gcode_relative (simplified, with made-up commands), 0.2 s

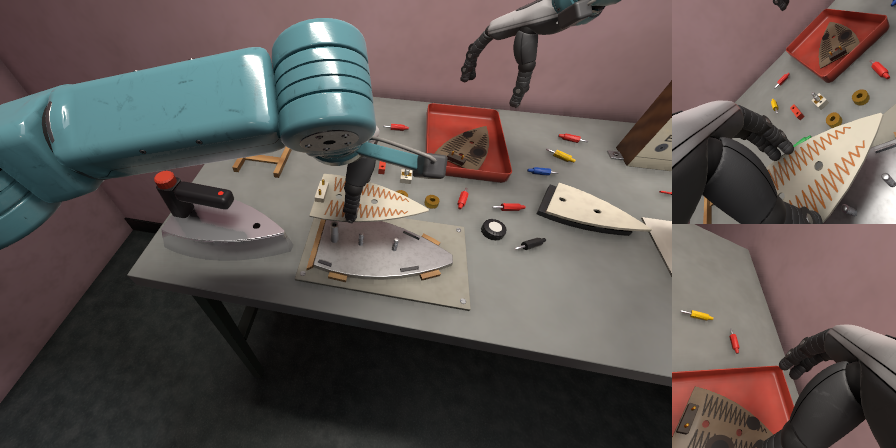R 701 -321 938, 0 0 -100, 90 43 0, 84, tips 15 -3 124, 24 96 125, 7 97 125. L 519 -67 895, 0 0 -100, -95 30 0, 63, tips 16 -7 125, 24 -83 126, 7 -88 126. Base. Camera 214 -8 1202, 63 -7 -77, -10 -99 0

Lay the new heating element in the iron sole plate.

T1 G91 G1 X0.0 Y0.0 Z0.0 A0.0 B0.0 C0.0 S84.1
T2 G91 G1 X-25.9 Y-19.2 Z-7.4 A0.0 B0.0 C0.0 S48.2
